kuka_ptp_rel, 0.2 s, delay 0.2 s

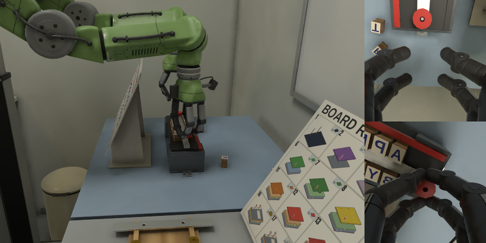R joints -10 -16 59 53 140 117 -146, 476 -126 114, 0 -1 -100, 46 -89 1, 0, tips 19 -5 147, 18 6 147, -18 6 146, -18 -6 146. L joints -5 -23 70 48 39 -117 46, 469 166 131, -1 0 -100, -100 -4 1, 33, tips 19 24 146, 18 -25 147, -18 -24 146, -18 24 147. Torso joints 829. Base. Camera 374 -883 434, 11 93 -36, 99 -11 2

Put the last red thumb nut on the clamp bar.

R: PTP_REL {A1 -0.11, A2 0.02, A3 -0.05, A4 0.01, A5 0.02, A6 -0.04, A7 0.14}
L: PTP_REL {A1 0.02, A2 -0.05, A3 0.03, A4 0.03, A5 0.01, A6 -0.01, A7 -0.01}
